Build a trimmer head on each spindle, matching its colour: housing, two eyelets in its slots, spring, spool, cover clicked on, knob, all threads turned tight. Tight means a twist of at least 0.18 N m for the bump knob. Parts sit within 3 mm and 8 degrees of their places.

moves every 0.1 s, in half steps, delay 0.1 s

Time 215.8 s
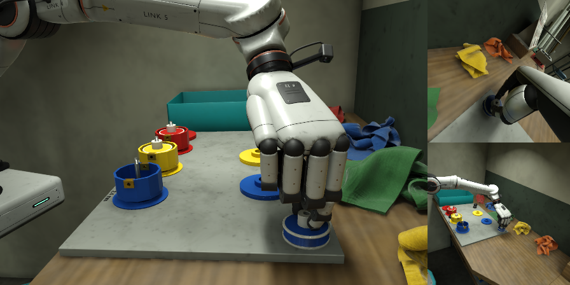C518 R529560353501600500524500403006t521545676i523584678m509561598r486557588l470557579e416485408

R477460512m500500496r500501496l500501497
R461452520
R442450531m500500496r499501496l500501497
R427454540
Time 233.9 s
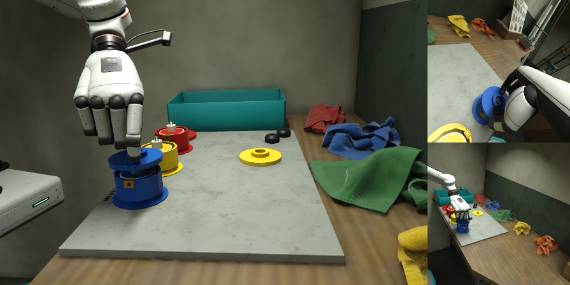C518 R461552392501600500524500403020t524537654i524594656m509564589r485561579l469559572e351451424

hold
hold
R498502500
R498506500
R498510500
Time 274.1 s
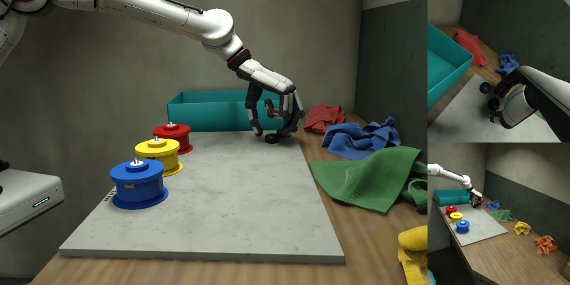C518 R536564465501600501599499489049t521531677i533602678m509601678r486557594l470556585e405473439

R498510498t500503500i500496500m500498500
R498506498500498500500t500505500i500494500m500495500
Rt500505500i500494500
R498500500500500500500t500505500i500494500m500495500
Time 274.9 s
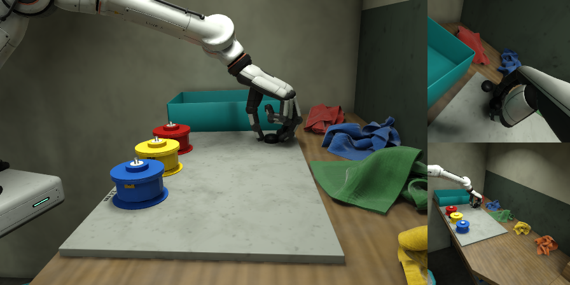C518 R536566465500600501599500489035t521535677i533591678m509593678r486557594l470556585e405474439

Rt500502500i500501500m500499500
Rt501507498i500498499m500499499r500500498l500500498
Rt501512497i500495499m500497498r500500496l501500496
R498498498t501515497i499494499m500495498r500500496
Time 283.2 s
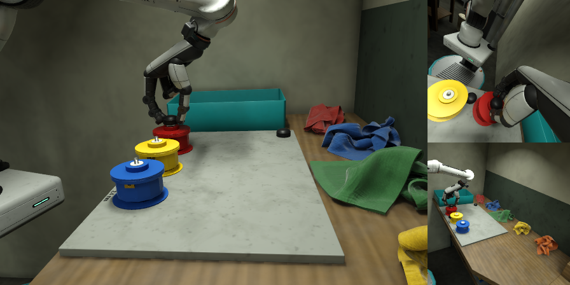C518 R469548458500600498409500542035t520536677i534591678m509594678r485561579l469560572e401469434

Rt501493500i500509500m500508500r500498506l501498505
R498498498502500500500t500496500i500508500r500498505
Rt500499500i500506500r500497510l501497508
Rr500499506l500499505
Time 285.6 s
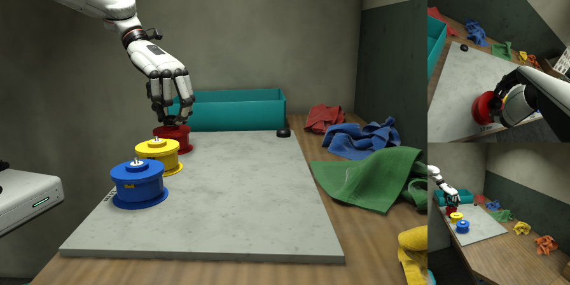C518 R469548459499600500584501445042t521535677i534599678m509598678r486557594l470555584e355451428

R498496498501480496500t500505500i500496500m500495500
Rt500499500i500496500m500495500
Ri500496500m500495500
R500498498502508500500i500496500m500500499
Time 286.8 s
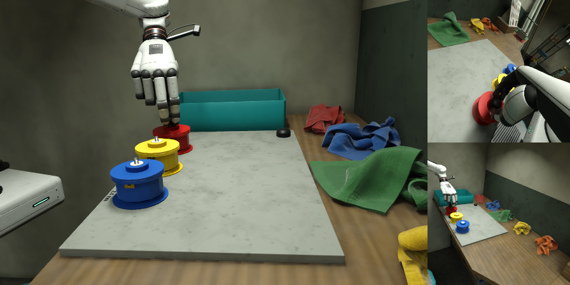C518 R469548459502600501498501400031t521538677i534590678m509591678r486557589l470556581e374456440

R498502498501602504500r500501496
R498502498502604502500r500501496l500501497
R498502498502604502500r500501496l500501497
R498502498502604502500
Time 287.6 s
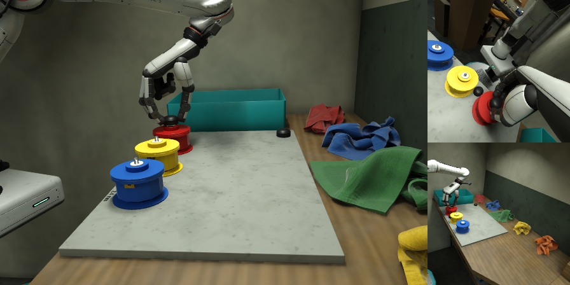C518 R469548458501600499400500496031t521538676i534590678m509592678r486558581l469558573e402472440

R498500498504578499500t500499500i500501500m500501500
R498500498504550497500t500499500i500502500m500502500
R498498498504514497500t500498499i500502499m500502499l501500500
R498498500502470500500t500497500i500503500m500502500
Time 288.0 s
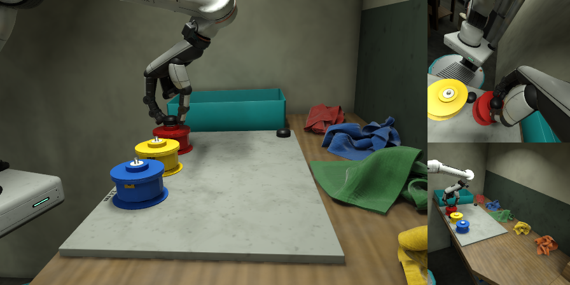C518 R469548459500600499408500540036t520536677i534592678m509594678r486557582l469557575e401469434

R500498498502436500500t501493500i500510500m500508500r500500504l501500502
R500500500500418500500t501495500r500499506l500499502
R498498500498414500500t501497500r500498505l501498507
R498500502498408500500r500500503
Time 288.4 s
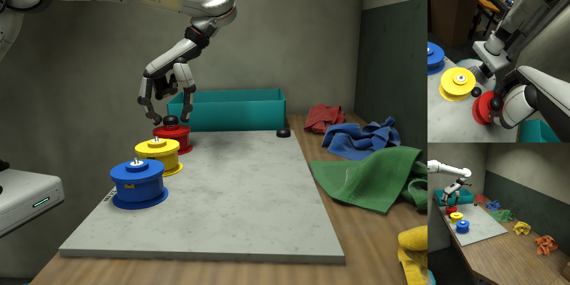C518 R469548458501600501400501494050t521530677i534601678m509601678r487557587l469557577e403471438

R498500500498402500500i499500500r500500503l501499505
R498498498498398500500t500501500r500500503
R498496498498396498500r499500503l500500502
R498498500498394498500r499500502l500500502
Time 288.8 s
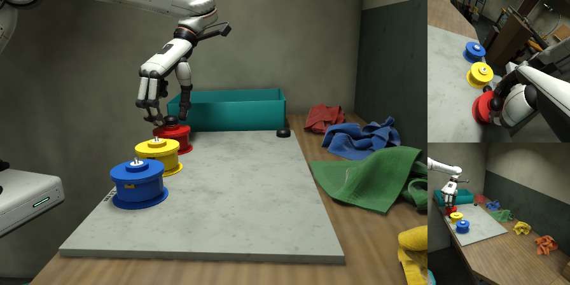C518 R469549458500600501431501428050t521530677i533602678m509602678r487556591l470555583e397469445

R498496500498396498500r500501502
R498496500498396498500r500501502
R498496500498396498500
R496498503498396498500
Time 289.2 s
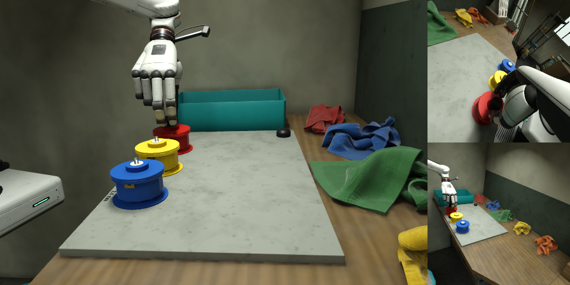C518 R470549459500600501502501400050t521531677i533602678m509602678r486557593l470555585e380459443

R496496503500400498500
R498496500502402498500t500503500i500497500m500496500
R498496498502402498500t500505500i500495500m500494500
R496498499501406496500t500505500m500494500
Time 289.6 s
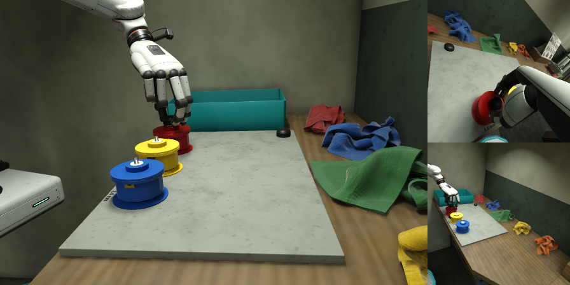C518 R470549459499600500571501430046t521532677i533600678m509600678r486557594l470555585e360452432

R496496499501440496500t500505500i500495500m500494499
R498496498501476496500t500504500i500495500m500494500
Rt500505500i500495500m500494500
Rt500499500i500495500m500499500
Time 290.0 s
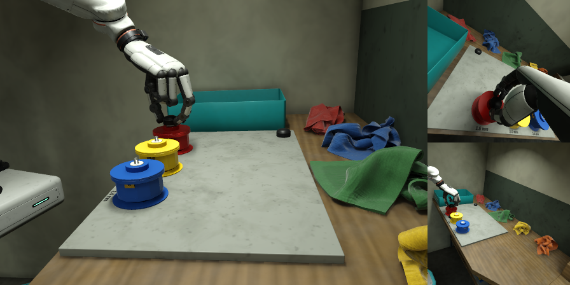C518 R469548459501600500592499460035t521537677i533594678m509593678r486557594l470555585e349451425

R500498498502506500500i500495500m500501499
R500500498500538500500t501507498i500498499m500496498r500500499
R498500498500576500500t501514497i499497498m500493498r500500496l501501497
R498500500500596500500t502516496i499496498m499493498l501501496
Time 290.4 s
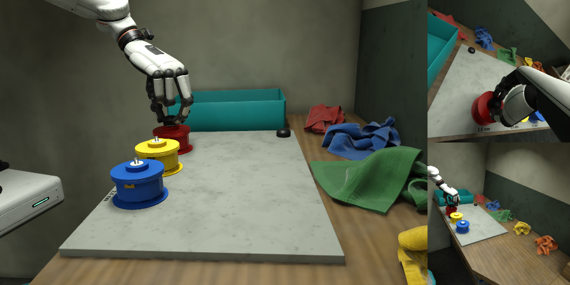C518 R469548459501600501582500443033t521537677i534592678m509592678r486557593l470555584e351451426

R500500500500600500500t502516497i499494499m499493498r500500496
R502500500498598502500t502517496m499492497r500500496l501501496
R502498498499602504500i499493498r500500496
R502500498500604502500r500501496l500501497
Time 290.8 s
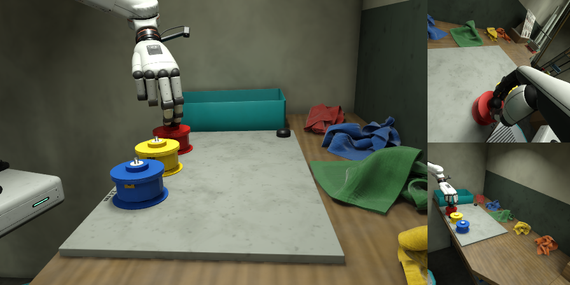C518 R469548459501600500510500401032t521538677i533592678m508591678r486557587l470557579e374456440

R499500496500604502500i499494498r500501496l500501497
R499500496500604502500
R500500498500602502500r500501496l500501497
R499500496502604502500
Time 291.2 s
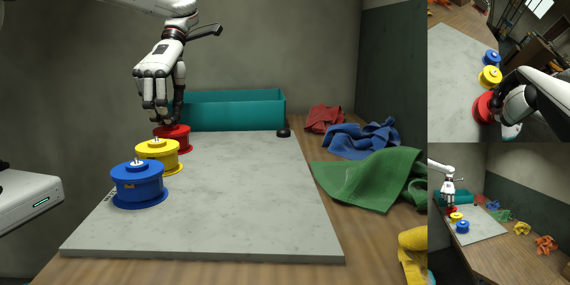C518 R469548459501600499437500422032t521538677i533591678m508591678r486558583l470558575e393466446

R499500496502604502500r499501497l500501497
R499500496502598502500
R499500496502592502500r499502499
R497498496502590500500t501509498i500497499m500495499r500501500
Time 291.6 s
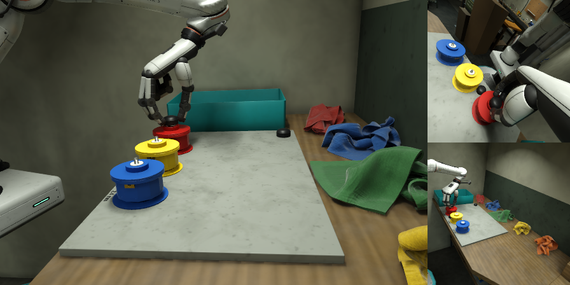C518 R469548459500600499403500478032t521538676i533592678m508591678r486559580l469559573e401471442

R497498496502586500500t500501500i500499500m500499500r500500501l500500501
R497498496504580499500t500499500i500501500m500501500
R497498496504554499500t501499500i500502500m500502500
R497498496504516497500t501498500i500503500m500502500
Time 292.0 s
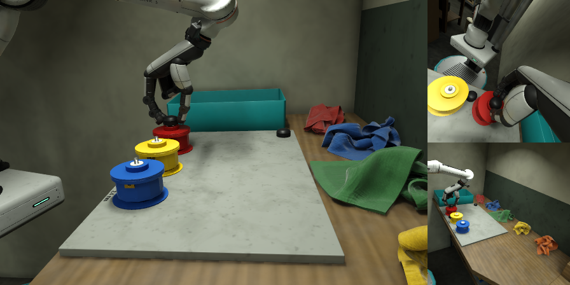C518 R469549459499600499408500540035t520536677i533593678m508593678r486559581l469559573e401470434

R498498498502472498500t501498500i500503500m500502500
R498498498502438498500t501493500i500508500m500509500r500499503l500499502
R500500500500420500500t501495500l501497507
R500498500498412500500r500499508
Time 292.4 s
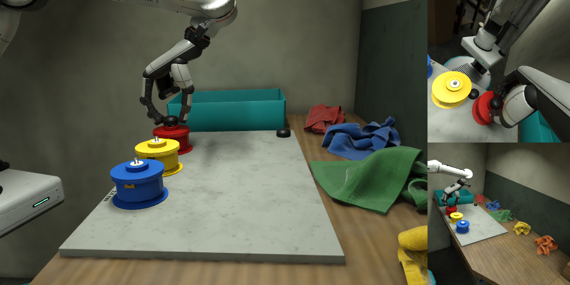C518 R469548458501600501401501512046t521532677i533599678m508599678r486558583l468558575e402470436

R498500502498408500500m501501500r500499505l500500505
R498500500498404500500l500501504
R498500500496398501500t500501500r500500503l501500502
R498498500496398501500t500501500r500500503l501500502
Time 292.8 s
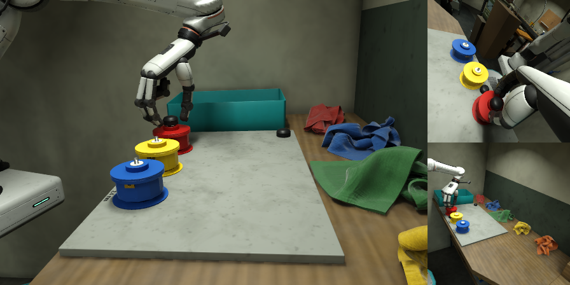C518 R469549458500600501417501445050t521530677i534602678m509602678r486557589l469557582e399470443

R498496500498396498500r500500503l501499501
R498496500498394498500r500500503l501499501
R496496501498394498500l501499501
R498496500498398498500r500500502
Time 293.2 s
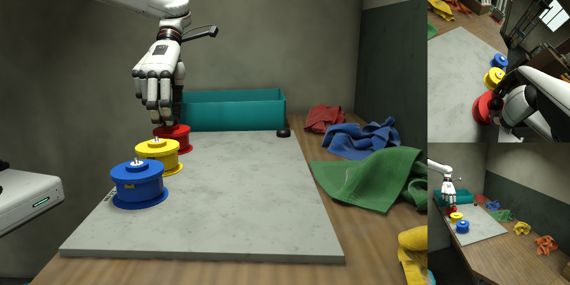C518 R469549459500600500481500402049t521531677i534602678m509602678r486557593l470556584e385462444

R498496500500396498500l500500501
R498496502500398498500
R496496501500402498500t500503500i500499500m500497500
R496498501502402498500t500505500i500496500m500495500
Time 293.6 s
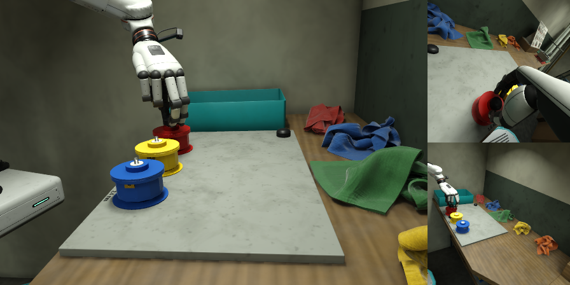C518 R470549459500600500556500417049t521531677i534602678m509602678r486557594l470556585e365453435

R496498499502406498500t500505500m500495500
R498496498501436496500t500505500i500496500m500495500
Rt500504500i500496500m500495500
R498496500502496498500t500499500i500496500m500495500
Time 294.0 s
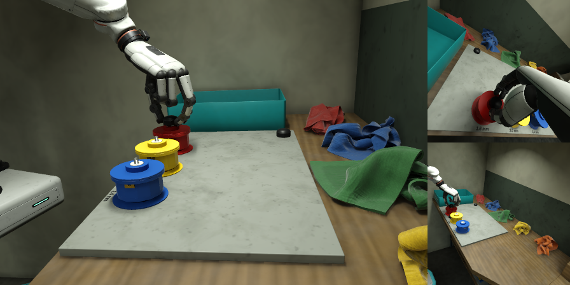C518 R469549459500600500591500460039t522536677i534597678m509596678r486557594l470556585e350451425

Ri500496500m500494500
R500498498i500496500m500499499
R500498498500502500500i500496500
R498500498500534500500i500496500
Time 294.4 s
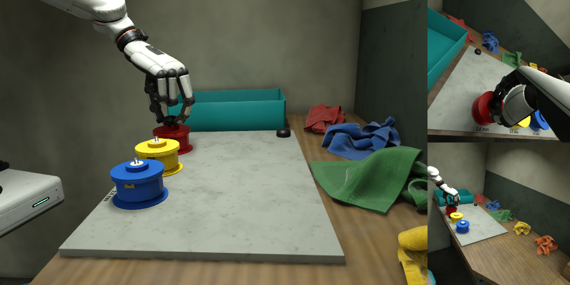C518 R469549459501600500591499460036t521535677i534592678m509593678r486557594l470556585e349451425

R498500498502574500500t500504500i500500499m500497500
R500500498500594500500t500509498i499497499m499495499r500501497l501500498
R500500498498598502500t501514497i499495498m499492498r500500496l501500496
R500500498498600502500t502515496i499494498r500500496
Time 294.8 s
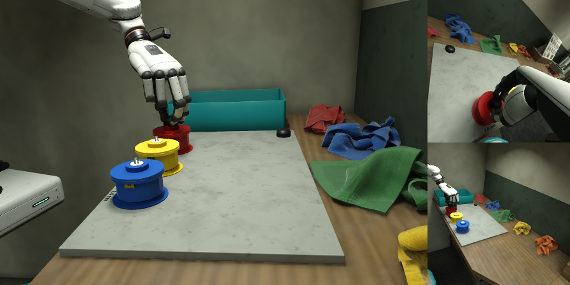C518 R469548459502600501557500418033t521537677i534591678m509592678r486557592l470556584e358452431

R500500498498602502500i499493498m500492497r500500496l501501496
R498500498500606502500t502515497i499494499r500500496l501501496
R499500496500604502500r500500496
R500500498500606502500r500501496l500501497
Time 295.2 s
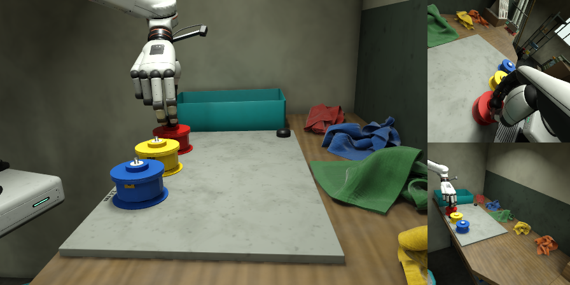C518 R469548459502600500484501401031t521538676i534591678m509591678r486557587l470557578e378458442

R498500498501604504500r499501496l500501497
R498502498503606504500
R498502498502604502500r499501496l500501497
R498500498502602502500
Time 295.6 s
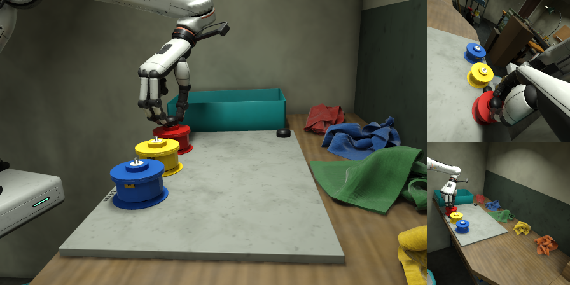C518 R469548459501600499418501443031t521538677i534591678m509591678r486558583l470558575e396468445

R498500498502594502500
R497500496502588500500t501509498i499496499m500495498r500501500l500500499
R497500496502586500500t500501500i500499500m500499500r500500501l500500501
R498500498504580499500t500499500i500501500m500501500
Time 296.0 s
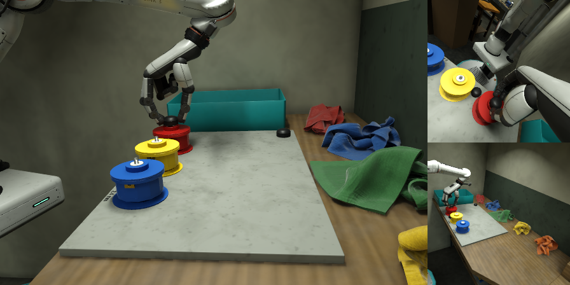C518 R469549459500600498400501509032t521538677i533591678m509592678r486559581l469559573e403472439

R498500498504556499500t500499500i500502500m500502500r500499501
Rt501498500i500503500m500502500
R498498498504478499500t501498500i500503500m500502500
R497498496502440500500t501493500i500508500m500508500r500499503l501498503
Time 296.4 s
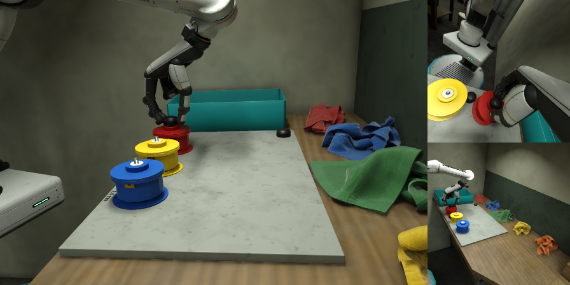C518 R469549458500600500406500534037t521535677i534594678m509594678r486558582l469559574e402470434

R500498500500420498500t500494500i500508500m500508500r500498504l501498505
R500498502500412498500t500497500r500500508l500500505
R498500500498410500500r500500506l500500504
R498500498496406501500l500500504
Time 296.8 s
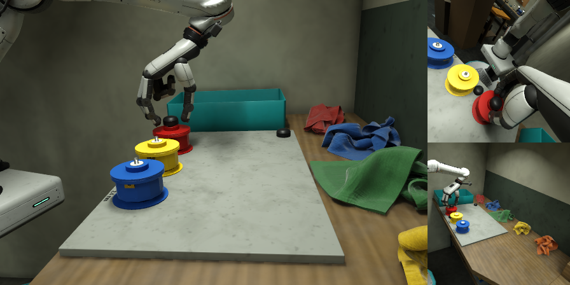C518 R469549458501600501404501472050t521530677i534602678m509602678r486557589l469557580e401471442

R498498500496400501500r500500503
R498496500496398501500r500500503
R498498500498396500500l501499501
R498496500498396498500l501499501
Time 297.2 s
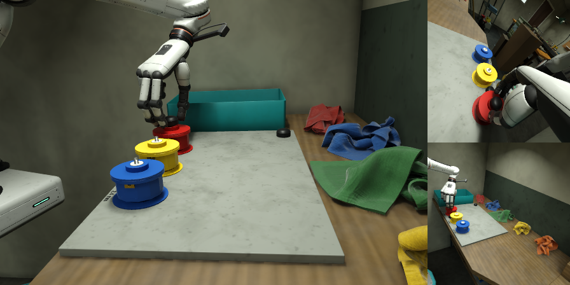C518 R469549458500600501443501418050t521531677i534602678m509602678r486557593l469557583e394467445

R498496500498396498500l501499501
R498496500498396498500r500501501l501499501
R498496500500394498500
R496496501500398498500l500500501
